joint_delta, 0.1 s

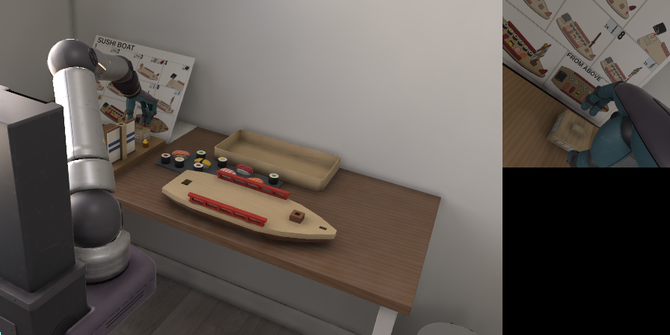R joints -49 50 -27 63 0 39 35, 653 360 79, 0 0 -100, 100 4 0, 60, tips 15 9 125, 24 84 125, 6 84 125, -10 40 66, -22 39 60. Torso joints 505. Base. Camera -534 -589 721, 81 37 -46, 46 -88 10

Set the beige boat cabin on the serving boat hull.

R498517500513501472508499t500500500i500500500m500500500r500500500l500500500 B500500500
